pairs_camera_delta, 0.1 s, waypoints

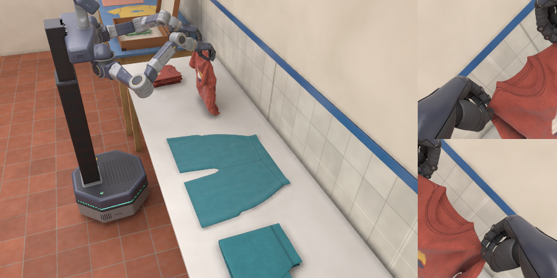R -4 -434 1956, 33 64 69, 78 -60 19, 0, tips 16 44 121, 21 58 124, 4 57 124, -13 55 122, -28 57 109. L -72 -558 2112, 35 68 65, -93 32 16, 0, tips 16 -45 122, 21 -58 125, 4 -55 124, -12 -52 121, -27 -54 109. Base. Camera 1226, 1 -79 -62

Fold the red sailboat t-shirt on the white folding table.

R: position x=-41 y=+42 z=+14 rotation rx=-2.2 ry=-4.3 rz=+2.5 thumb thumb_x=+0 thumb_y=+7 thumb_z=-3 index index_x=-1 index_y=-5 index_z=-2 middle middle_x=+0 middle_y=-1 middle_z=-1 ring ring_x=+0 ring_y=+0 ring_z=+0 little little_x=+0 little_y=+0 little_z=+0 | L: position x=-41 y=+41 z=+15 rotation rx=-0.7 ry=-1.4 rz=+4.8 grip=+1 thumb thumb_x=+1 thumb_y=-10 thumb_z=-4 index index_x=-1 index_y=+9 index_z=-3 middle middle_x=+0 middle_y=+2 middle_z=-1 ring ring_x=+0 ring_y=-1 ring_z=+0 little little_x=-1 little_y=-1 little_z=+0 | base forward=+0 left=+0 turn_left=+0.0
